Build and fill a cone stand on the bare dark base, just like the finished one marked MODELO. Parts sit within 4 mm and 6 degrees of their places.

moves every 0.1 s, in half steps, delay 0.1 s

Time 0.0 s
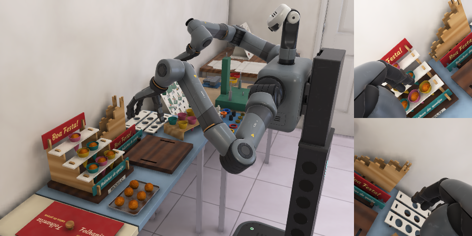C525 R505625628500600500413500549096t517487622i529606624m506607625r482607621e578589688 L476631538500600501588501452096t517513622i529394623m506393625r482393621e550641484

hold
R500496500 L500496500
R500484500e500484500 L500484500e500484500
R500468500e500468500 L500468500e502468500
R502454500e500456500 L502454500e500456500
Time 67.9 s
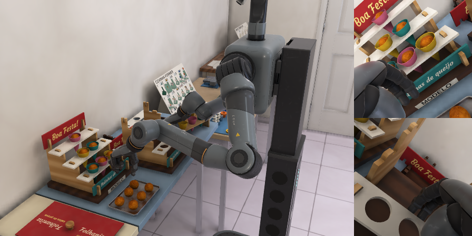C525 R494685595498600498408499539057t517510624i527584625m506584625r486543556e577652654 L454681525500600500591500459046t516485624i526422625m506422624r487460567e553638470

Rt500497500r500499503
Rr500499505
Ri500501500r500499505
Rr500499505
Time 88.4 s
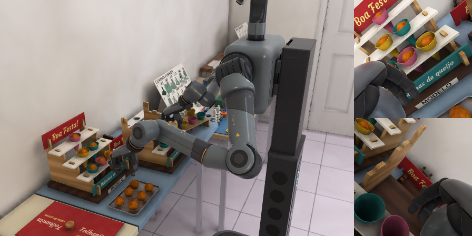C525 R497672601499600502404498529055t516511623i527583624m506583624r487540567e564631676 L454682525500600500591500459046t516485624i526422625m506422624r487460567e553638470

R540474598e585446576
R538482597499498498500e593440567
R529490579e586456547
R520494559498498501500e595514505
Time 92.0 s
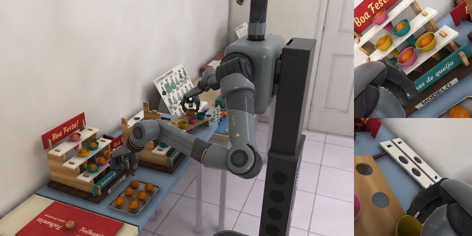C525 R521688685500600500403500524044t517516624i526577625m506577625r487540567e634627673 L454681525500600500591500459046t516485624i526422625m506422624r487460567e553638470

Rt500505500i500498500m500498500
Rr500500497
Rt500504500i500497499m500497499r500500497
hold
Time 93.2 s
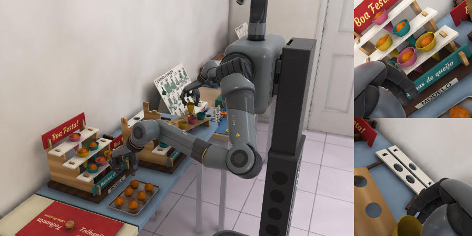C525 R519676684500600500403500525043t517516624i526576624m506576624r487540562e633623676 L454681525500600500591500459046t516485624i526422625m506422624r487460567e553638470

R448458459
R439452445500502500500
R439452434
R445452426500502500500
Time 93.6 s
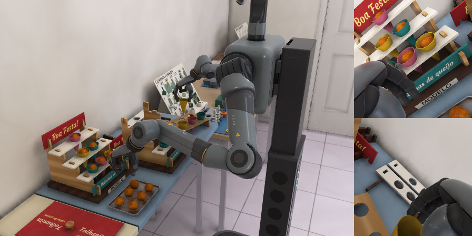C525 R507666673500600500403500526043t517516624i526576624m506576624r487540562e620629680 L454681525500600500591500459046t516485624i526422625m506422624r487460567e553638470

R451454420500502500500
R458458415
R465462411500502500500
R474466405
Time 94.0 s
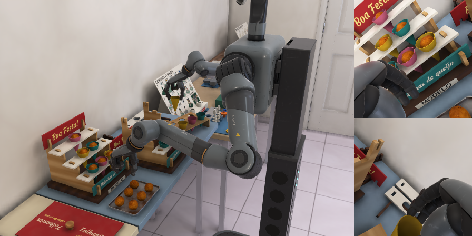C525 R498657655500600500404500527043t517516624i526576624m506576624r487540562e603635680 L454681525500600500591500459046t516485624i526422625m506422624r487460567e553638470

R481472401498502501500
R486480399498502501500
R494486396500502500500
R503494398500502500500
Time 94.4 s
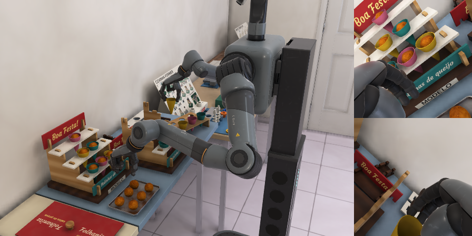C525 R495653633500600500404500529043t517516624i526576624m506576624r487540562e587641675 L454681525500600500591500459046t516485624i526422625m506422624r487460567e553638470

R509504397
R514518404
R517530416
R516542437500500500500e492514477
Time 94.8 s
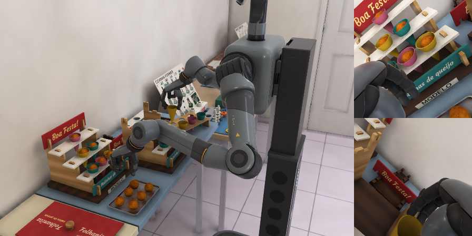C525 R498656613499600500404499530043t517516624i526576624m506576624r487540562e578646666 L454681525500600500591500459046t516485624i526422625m506422624r487460567e553638470

R514546459
R507538478
R504528492
R501516497
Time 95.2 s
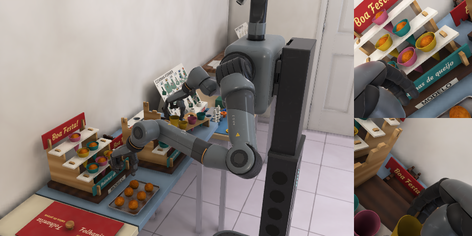C525 R499664607499600500404499530043t517516624i526576624m506576624r487540562e579647664 L454681525500600500591500459046t516485624i526422625m506422624r487460567e553638470

hold
hold
hold
R501512502502500499500
R501526502
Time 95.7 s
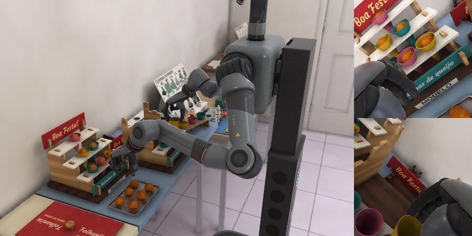C525 R500665607499600500404499530043t517516624i526576624m506576624r487540562e580648664 L454681525500600500591500459046t516485624i526422625m506422624r487460567e553638470

R500540500503500501500
R500550500503500501500
R500548500502500499500
R498542501e508498506
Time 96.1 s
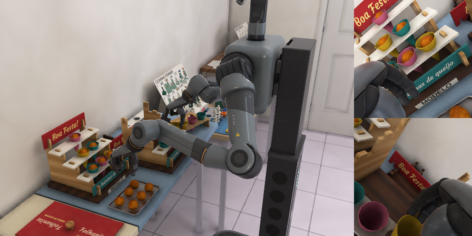C525 R500674607499600502404499529043t517516624i526576624m506576624r487540562e583648664 L454681525500600500591500459046t516485624i526422625m506422624r487460567e553638470

R500530500
R501520502t501504500i500499500m500499500
Rt500501500
R500502500t500499500i500501500m500501500
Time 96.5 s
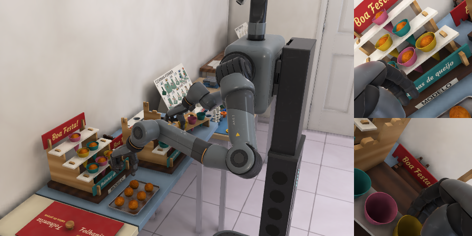C525 R499680607500600503404499529044t517516624i526576625m506577624r487540562e584648665 L454681525500600500591500459046t516485624i526422625m506422624r487460567e553638470

Rt500499500i500501500m500501500
Rt500498500i500502500m500502500
Rt500497500i500503500m500503500
Rt500496500i500504500m500504500
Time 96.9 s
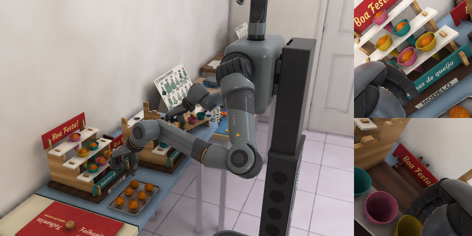C525 R499680607500600503404499529047t517514624i526578625m506578625r487540562e584648665 L454681525500600500591500459046t516485624i526422625m506422624r487460567e553638470

Ri500504500r500500502
Rm500502500r500500503
Rr500500504
hold
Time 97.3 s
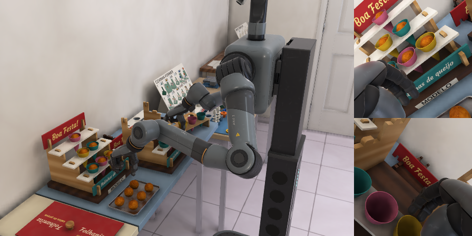C525 R499680607500600503404499529054t517511624i527582625m506582625r487540564e584648665 L454681525500600500591500459046t516485624i526422625m506422624r487460567e553638470

hold
R500486500 L502504499500494500500
R501468502t500499500i500502500m500502500 L504508499500488500500
R504450507 L505512496500480500500
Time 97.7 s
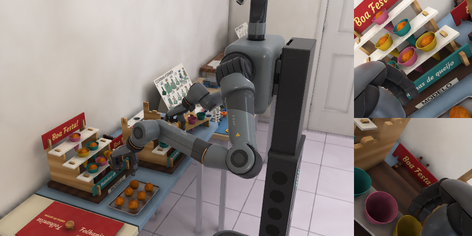C525 R499678607500600503404499529055t517511624i527582625m506582625r487540566e583648665 L454682525500600500593500462046t516485624i526422625m506422624r487460567e554639472

R508442516 L504518494500472500500
R512448542 L505522496501468502500
R515460569e535472545 L505522496501466502500
R510486590e552464554 L505522496500466500500
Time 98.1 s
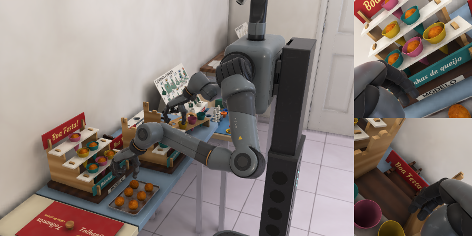C525 R501667613499600502404499529057t516510624i527584625m506584625r487540566e586644670 L455686524500600500598500482046t516485624i526422625m506422624r487460567e559645479

R500508599500502500500e561462549 L503522497500468500500
R488524601500504500500e558464539 L503520497498472501500
R479532598500506500500e545468531 L502516495498478501500
R471538595500506500500e529472524 L501512496500484500500
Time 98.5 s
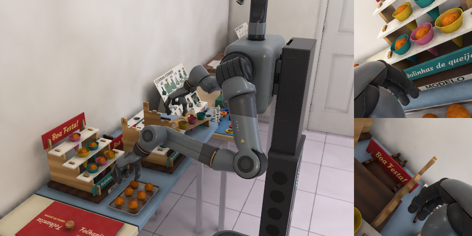C525 R501669635500600502405499531057t516510624i527584625m506584625r487540566e598637679 L456690523499600500600501505046t516485624i526422625m506422624r487460567e562649486

R464540593500504500500e515478518 L499508498500490500500
R457540589498504501500e501484515 L500504500500494500500
R452540587498504501500
R446540582500504500500
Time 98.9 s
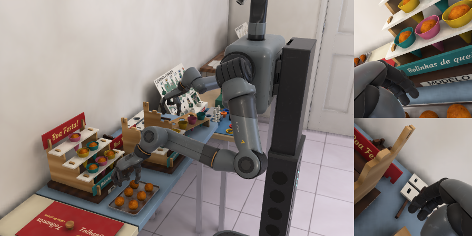C525 R492678654500600501406500534057t516510624i527584625m506584625r487540566e598633682 L456692522500600500599500512046t516485624i526422625m506422624r487460567e562650488

R442540577501506502500
R439538574
R434538573500504500500
R432536568498504501500
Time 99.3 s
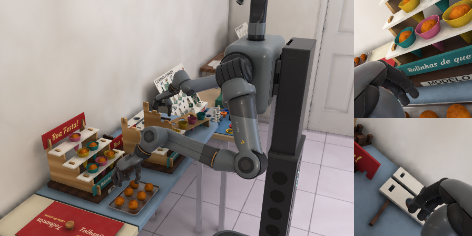C525 R480686671500600501407500537057t516510624i527584625m506584625r487540566e589633682 L456692522500600500599500512046t516485624i526422625m506422624r487460567e562650488

R434534561498504501500
R441528550501504502500e442496490
R450522538
R462516526
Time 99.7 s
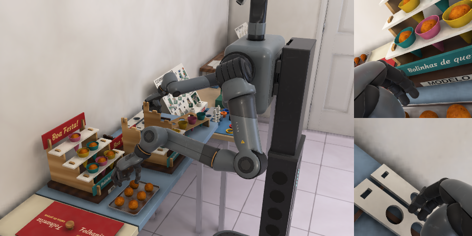C525 R466693684500600500408500540057t516510624i527584625m506584625r487540566e577633680 L456692522500600500599500512046t516485624i526422625m506422624r487460567e562650488

R475510515 L500500500
R487504506
hold
hold
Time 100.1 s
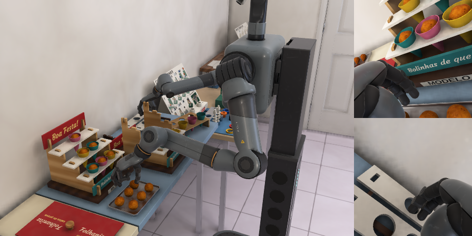C525 R462695687500600500408500540057t516510624i527584625m506584625r487540566e574633678 L456692522500600500599500512046t516485624i526422625m506422624r487460567e562650488

hold
L499512498
L499526498
L500536500
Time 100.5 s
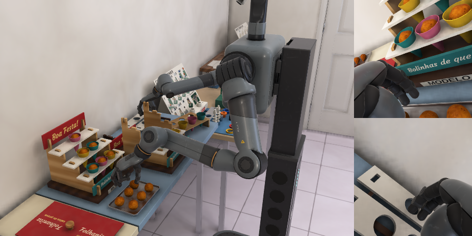C525 R462695687500600500408500540057t516510624i527584625m506584625r487540566e574633678 L456694522500600500599500512046t516485624i526422625m506422624r487460567e562650488

L500538500t500497500i500503500m500502500
L500532500t500496500i500502500m500501500
L500524500t501493500i500503500m500502500r500500497
L502512499t500499500i500501500m500501500r500500501
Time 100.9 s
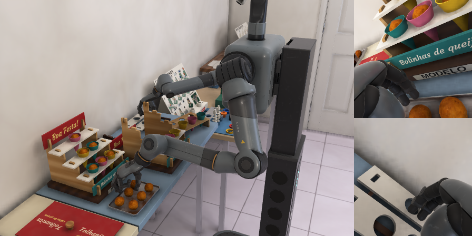C525 R462695687500600500408500540057t516510624i527584625m506584625r487540566e574633678 L456701522500600500599500512041t517482624i526424625m506423624r487460566e563651490

Lm500501500r500500501
hold
L500500500t500498500i500503500m500502500
Lt500492500i499508500m500508500
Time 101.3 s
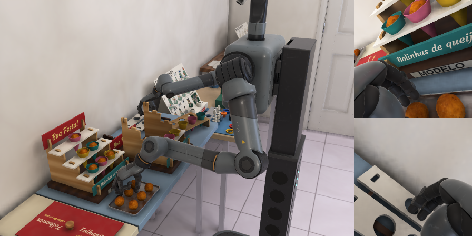C525 R462695687500600500408500540057t516510624i527584625m506584625r487540566e574633678 L456702522500600500599500512040t517481624i526425625m506425624r487460567e563651490

Lt500489500i499511500m500511500
Lt500498500i500501500m500501500
Lt501495498i500501499m500499499r500500498
Lr500500497
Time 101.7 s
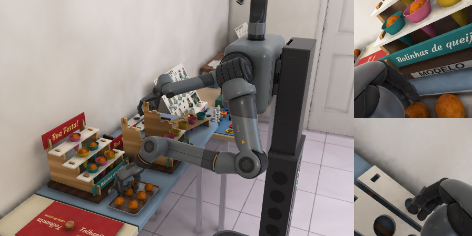C525 R462695687500600500408500540057t516510624i527584625m506584625r487540566e574633678 L456702522500600500599500512030t516477624i526430625m506430625r487460567e563651490

Lt501493499i500505499m500504499r500500497
Lr500500497
Lr500500497
Lr500500497
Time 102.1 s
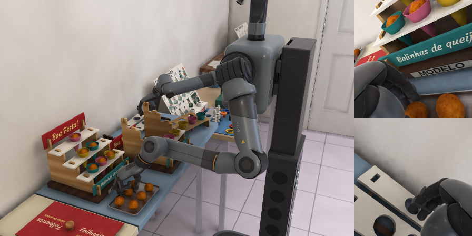C525 R462695687500600500408500540057t516510624i527584625m506584625r487540566e574633678 L456702522500600500599500512028t517475624i526431625m506431624r487460563e563651490

hold
L500498500m500502500r500499498
L500484500
L501466502499502498500
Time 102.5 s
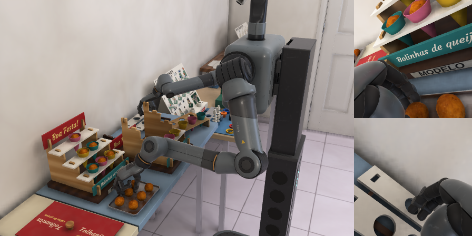C525 R462695687500600500408500540057t516510624i527584625m506584625r487540566e574633678 L456701522500600500599500512028t517475624i526431625m506431625r487459559e563651490

L506450513499504498500
L515438526500504500500
L527432548500506500500e499500496
L535430566500508500500e494504502
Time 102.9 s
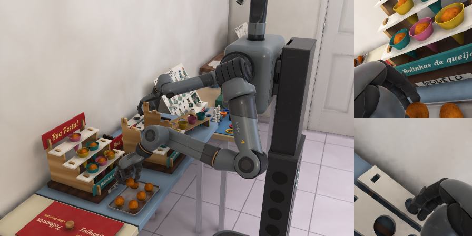C525 R462695687500600500408500540057t516510624i527584625m506584625r487540566e574633678 L459688528500600500600500508028t517475624i526431625m506431625r487459559e563650489

L541436577500508500500
L545446582500508500500
L548454585500508500500
L550460589500508500500
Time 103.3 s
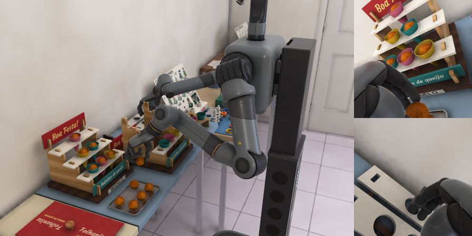C525 R462695687500600500408500540057t516510624i527584625m506584625r487540566e574633678 L469676545499600500600501503028t517475624i526431625m506431625r487459559e561653493

L550466591499508498500e478518533
L551474592499508498500e474518536
L548482591502508499500e478518541
L547488587502508499500e483518544
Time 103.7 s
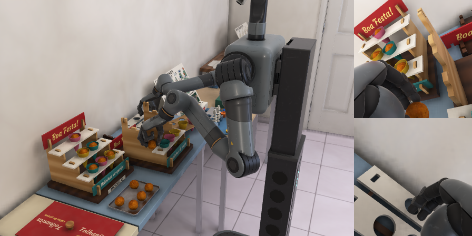C525 R462695687500600500408500540057t516510624i527584625m506584625r487540566e574633678 L479670565499600500600501497028t517475624i526431625m506431625r487459559e557657501

L543494576e487514543
L536500562499504498500
L526502544
L516502528
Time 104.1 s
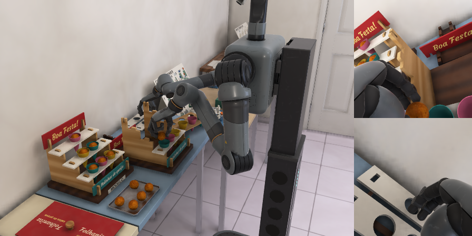C525 R462695687500600500408500540057t516510624i527584625m506584625r487540566e574633678 L487670579500600499600500494028t517475624i526431625m506431625r487459559e555659509

L507504514
L501502504
hold
hold
hold
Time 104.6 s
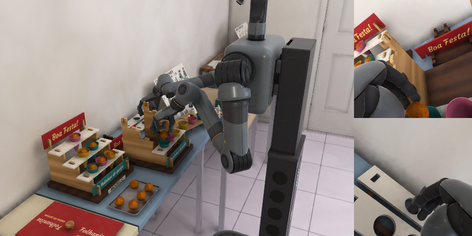C525 R462695687500600500408500540057t516510624i527584625m506584625r487540566e574633678 L488670581500600500600500494028t517475624i526431625m506431625r487459559e555659510

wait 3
L502512499501498504500
L504522501502498506500
L504530501
L503530501501500502500
